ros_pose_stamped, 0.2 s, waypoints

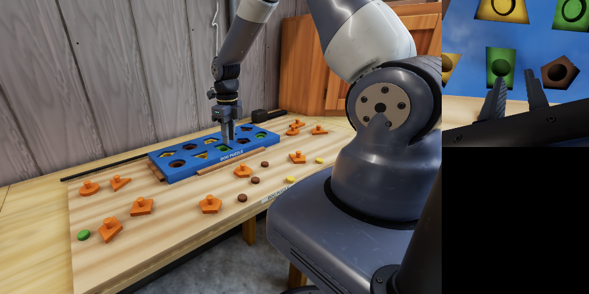R 507 9 76, 0 1 -100, 38 -92 0, 26. Base. Camera -75 392 372, 78 -47 -42, -54 -84 -6
pose: {position: {x: 0.5066, y: 0.0085, z: 0.0762}, orientation: {x: -0.981, y: -0.195, z: -0.003, w: 0.002}}
gripper: {position: 0.0263}
base: {forward: 0.0000, left: 0.0000, turn_left: 0.000}

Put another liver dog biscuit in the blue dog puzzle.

pose: {position: {x: 0.4607, y: -0.0041, z: 0.0758}, orientation: {x: -0.982, y: -0.189, z: 0.000, w: 0.002}}
gripper: {position: 0.0332}
base: {forward: 0.0002, left: -0.0001, turn_left: 0.000}
